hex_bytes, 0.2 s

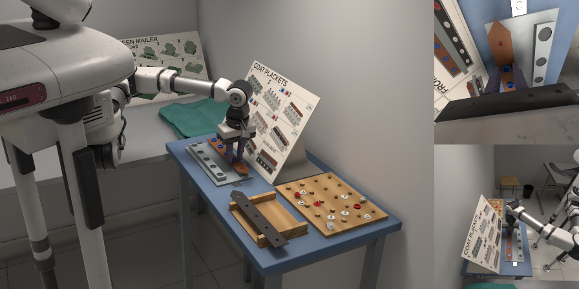R 49 702 1269, -5 99 10, -89 0 -46, 26. Camera 741, 0 46 89, 100 1 0

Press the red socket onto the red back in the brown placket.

8007FF800800800800B60
